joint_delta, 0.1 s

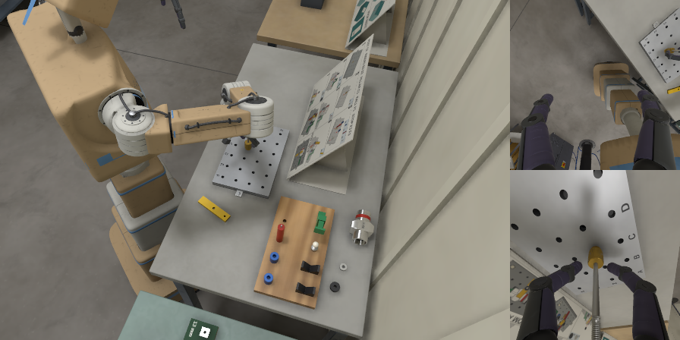R joints 84 22 -116 101 -56 -25 64, 400 -165 71, 27 7 -96, -22 98 1, 38, tips 0 -28 146, 0 26 146. L joints 136 28 -107 108 -83 39 -104, 346 218 397, 0 0 -100, 0 -100 0, 126, tips 0 75 146, 0 -74 147. Torso joints 666. Base. Camera -56 -905 1207, 30 46 -84, 84 -55 0

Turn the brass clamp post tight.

R539506478457534635225491t500504500i500497500 L498500500501501498501500 T501 B500500500
